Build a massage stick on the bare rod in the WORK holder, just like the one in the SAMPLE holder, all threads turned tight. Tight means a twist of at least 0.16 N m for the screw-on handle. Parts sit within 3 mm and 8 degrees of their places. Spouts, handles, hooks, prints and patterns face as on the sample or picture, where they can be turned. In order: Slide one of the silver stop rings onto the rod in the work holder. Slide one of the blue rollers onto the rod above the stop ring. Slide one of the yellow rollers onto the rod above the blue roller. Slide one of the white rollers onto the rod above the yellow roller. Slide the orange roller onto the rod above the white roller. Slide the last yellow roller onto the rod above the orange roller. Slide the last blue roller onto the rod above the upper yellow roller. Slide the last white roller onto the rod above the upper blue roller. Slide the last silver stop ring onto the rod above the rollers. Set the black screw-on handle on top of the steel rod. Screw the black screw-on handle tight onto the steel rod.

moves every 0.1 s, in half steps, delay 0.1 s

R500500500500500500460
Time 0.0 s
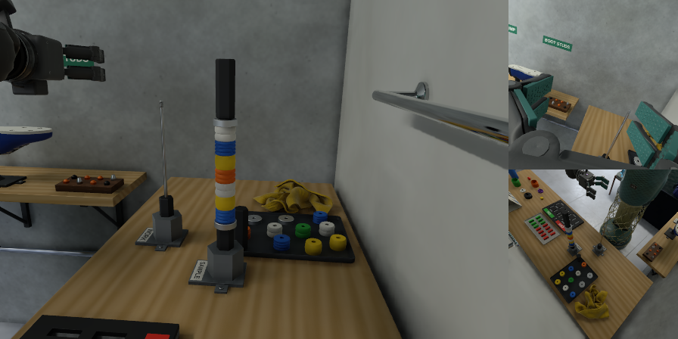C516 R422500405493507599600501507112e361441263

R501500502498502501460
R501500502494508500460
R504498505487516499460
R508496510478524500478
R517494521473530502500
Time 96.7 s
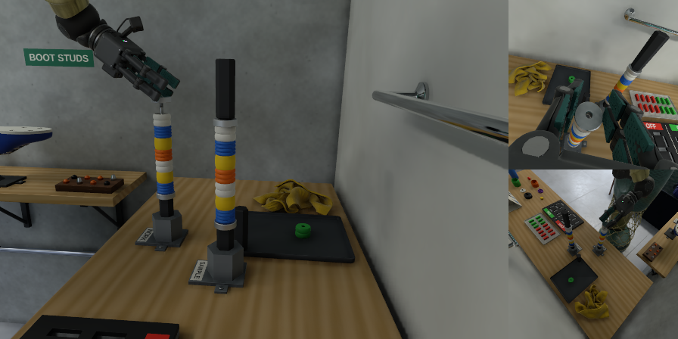C516 R454510443580557480476500403041e402399363

R498526501
R500518500
hold
R498500501500500500513
R498500501
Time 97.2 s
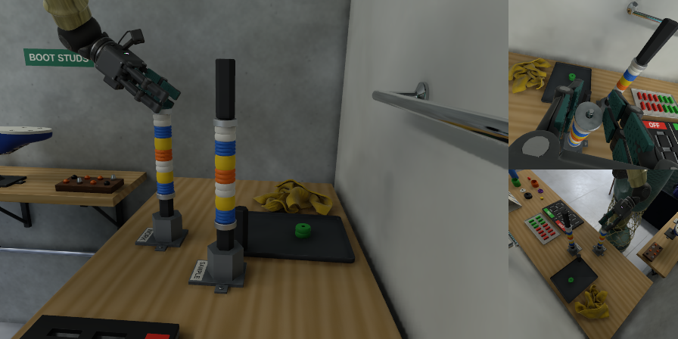C516 R454515443580556480476500403041e405401367

hold
hold
hold
hold
R509496501
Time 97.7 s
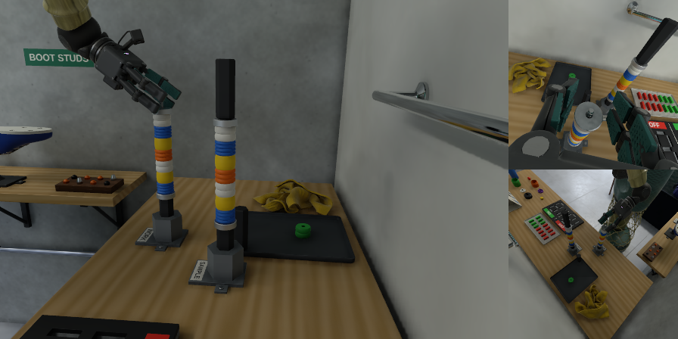C516 R454516443580556480476500403054e405401367

R522490500500498500500
R542486498502494499500
R562484495502488499500
R584488489500482500500
R592498483500478500500
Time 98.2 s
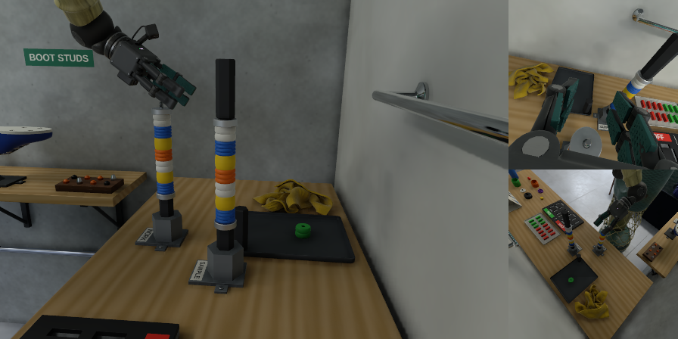C516 R465513442581557485482500402054e407403360

R594514476500474500500
R589530469501470502500
R577548467500468504500
R565564468500468506500
R546580475501472504500
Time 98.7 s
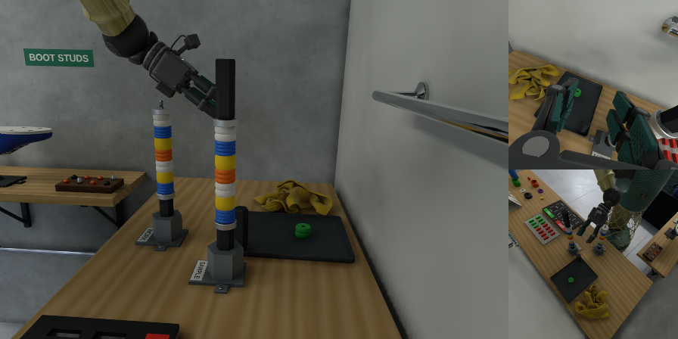C516 R488520435580559505507500400054e415415339

R527592481501478502500
R509598486500484500500
R500600489500488500500
R493600492501490497500e547572488
R494600496501490497500
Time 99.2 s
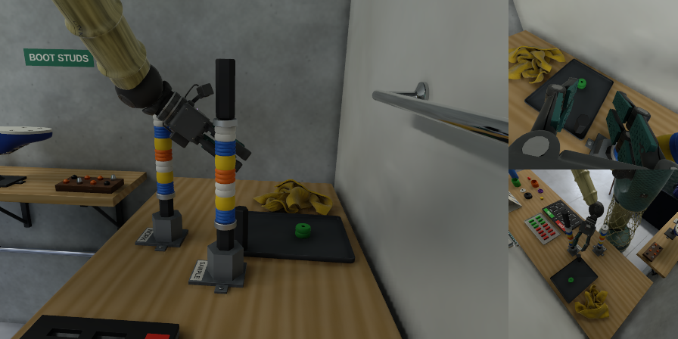C516 R493546430578560518523500403054e426435328

R500588500501492497500
R504574500502492499500
R505552502
R505530502500498500500
R503512503
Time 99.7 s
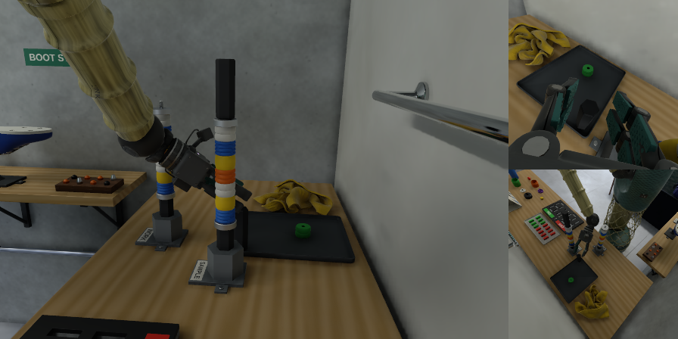C516 R494566430577559524529501404054e437451327

hold
hold
R504510500
R510522503499500498500
R512538504e520522518
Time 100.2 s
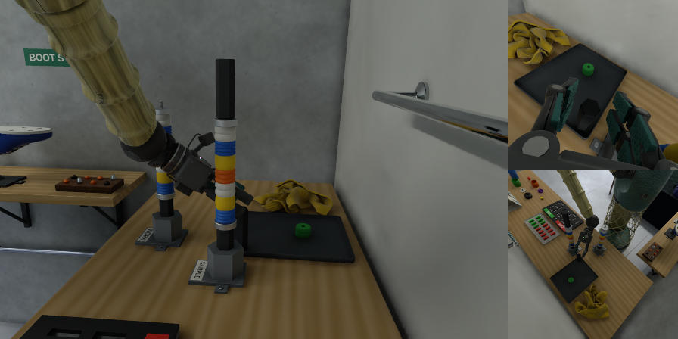C516 R495568430577559524529500404054e438453328

R512546504e523528519
R510546503e520530513
R505540502e516528509
R503532501e513520510
R501522502e509516507
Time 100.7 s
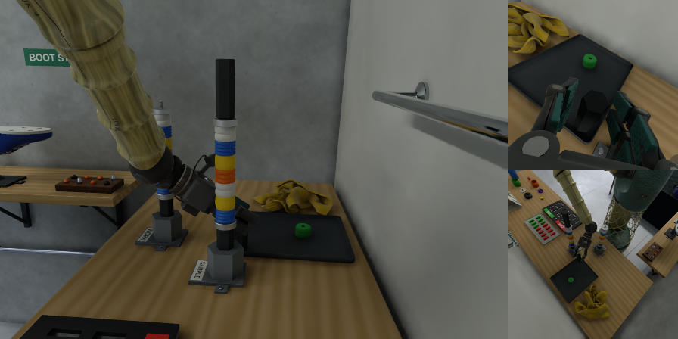C516 R498579431578559523529500404054e443460332

R499514503e505510502
R498510501e504506499
Re502502499
hold
hold
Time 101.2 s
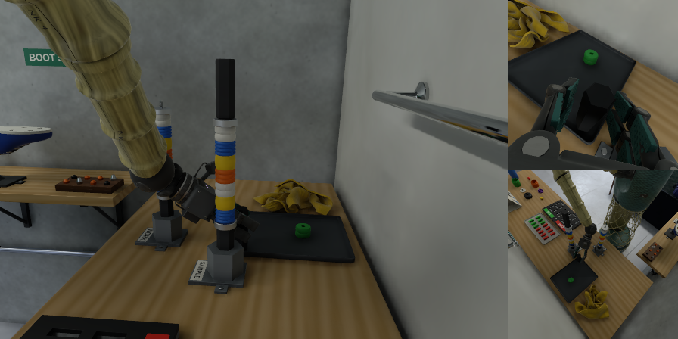C516 R498583431578559524529500404054e445463334

R500498500500498500463
hold
R500498500500500500500
R498500501
hold
hold
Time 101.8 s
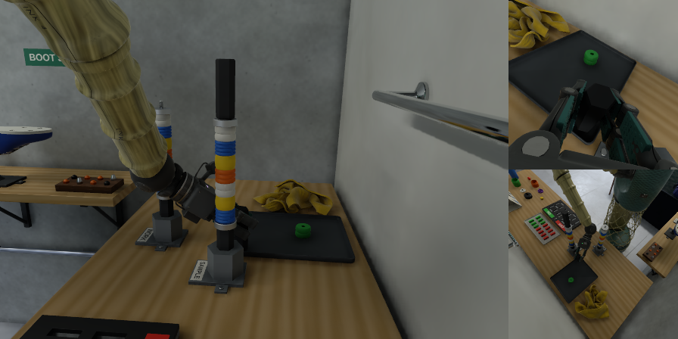C516 R498583431577559524530500405032e445463333

R498498501
R498488501
R496470500
R494444496500502500500e479462489
R493418494500506500500
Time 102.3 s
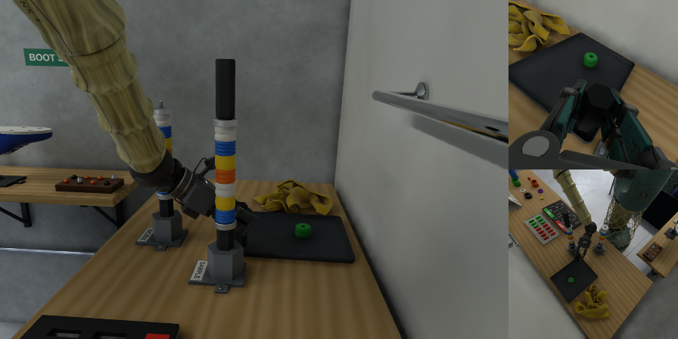C516 R498579431577559524530500405032e444461332

R495400493500510500500
R494392491499512498500
R496388491499516498500e454420497
R493386492500518500500
R488386496498522501500
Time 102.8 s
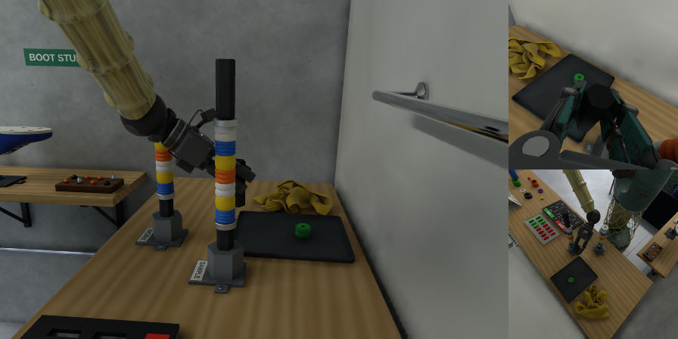C516 R497552428580558517520501402032e433444327

R481388497497526499500
R475392501497530499500
R467392509500532500500
R458396514500536500500
R452404519498540501500e453420572
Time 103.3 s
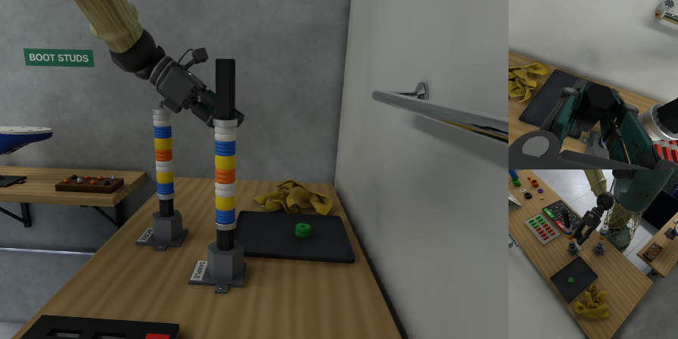C516 R490523428581558496495501400032e420424332

R445414524498540501500e454426580
R439420526498540501500e456434580
R431426527498540501500
R422438531500538500500
R417460530500534500500
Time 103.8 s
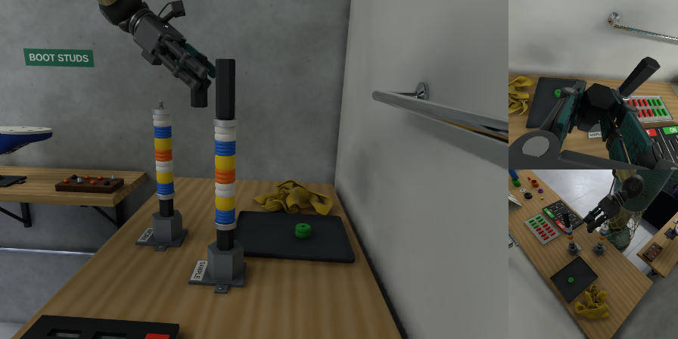C516 R474501434574559468460500408032e408406351

R420480527498528501500
R445498518498520501500
R469506508500514500500
R486506503500508500500
hold
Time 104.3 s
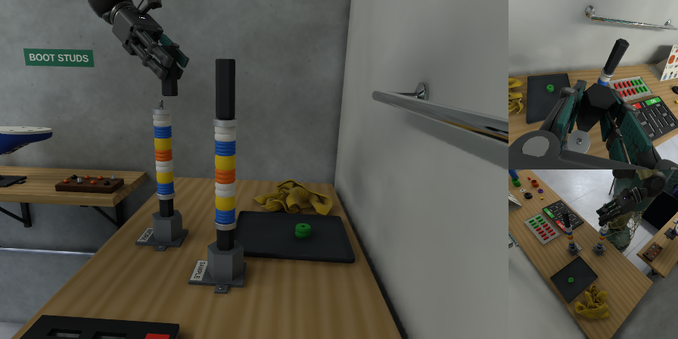C516 R459498439567558454443500418032e402399366

hold
hold
R497500503
R493500505
R490500506
R490500506
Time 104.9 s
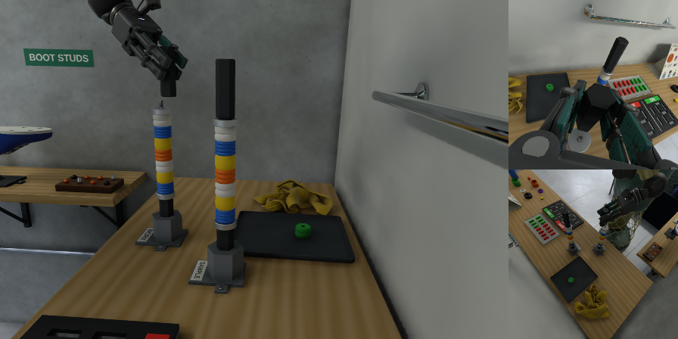C516 R458498440566559453443500418032e402398368

R490500508500498500500
R490500508
R490500506
R490500506
R490500506
